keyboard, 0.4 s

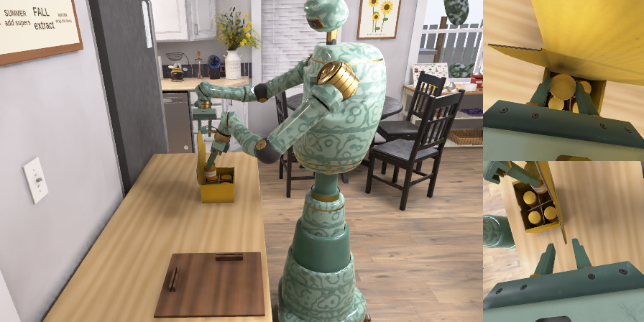R -188 505 1511, -2 93 -38, -100 -1 3, 34. L -152 569 1313, -45 90 1, 1 -1 100, 47. Base. Camera 1597, -1 39 92, 100 3 0

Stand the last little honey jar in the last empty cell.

L> a1 f17 x13
